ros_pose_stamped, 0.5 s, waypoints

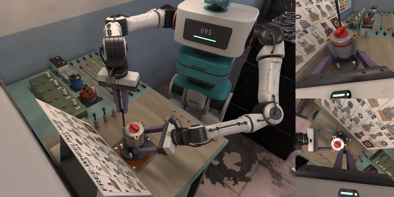R 576 -140 1069, 0 0 -100, 30 -95 0, 14. L 559 -75 890, 23 -83 -50, -96 -27 0, 95. Base. Camera 964 210 1602, -62 -38 -68, -53 85 1
right_pose: {position: {x: 0.5761, y: -0.1395, z: 1.0687}, orientation: {x: -0.988, y: -0.154, z: 0.001, w: 0.002}}
right_gripper: {position: 0.0139}
left_pose: {position: {x: 0.5590, y: -0.0747, z: 0.8896}, orientation: {x: 0.692, y: -0.522, z: 0.396, w: 0.301}}
left_gripper: {position: 0.0951}
base: {forward: 0.0000, left: 0.0000, turn_left: 0.000}

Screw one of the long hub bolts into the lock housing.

right_pose: {position: {x: 0.5762, y: -0.1394, z: 1.0407}, orientation: {x: -0.988, y: -0.154, z: 0.001, w: 0.002}}
right_gripper: {position: 0.0062}
left_pose: {position: {x: 0.5595, y: -0.0741, z: 0.8899}, orientation: {x: 0.692, y: -0.520, z: 0.400, w: 0.300}}
left_gripper: {position: 0.0857}
base: {forward: 0.0000, left: -0.0001, turn_left: 0.000}
